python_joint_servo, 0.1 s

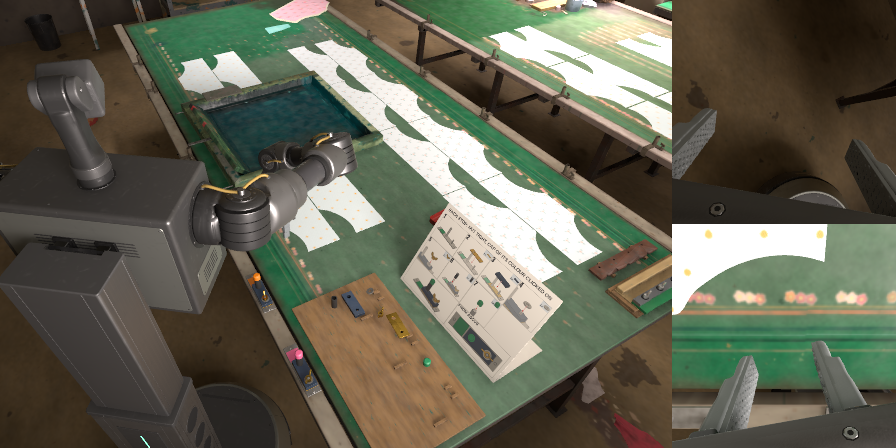R joints 78 24 -109 90 -66 -11 15, 502 -192 865, -1 1 -100, -64 -77 0, 47. L joints 55 79 -99 117 -17 -26 -71, 429 426 895, 50 -18 -85, 0 -98 20, 110. Torso joints 848. Base. Camera -552 -537 1960, 71 11 -70, 15 -99 -1
right.servo_j([1.357, 0.420, -1.899, 1.570, -1.149, -0.186, 0.263])
right.gripper.move(0.047)
left.servo_j([0.968, 1.374, -1.725, 2.034, -0.303, -0.447, -1.248])
left.gripper.move(0.110)
torso.move(0.848)
base.move(0.000, 0.000, 0.000)

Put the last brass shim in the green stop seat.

right.servo_j([1.363, 0.579, -1.951, 1.719, -1.100, -0.216, 0.067])
left.servo_j([0.970, 1.375, -1.724, 2.037, -0.306, -0.449, -1.246])
torso.move(0.847)
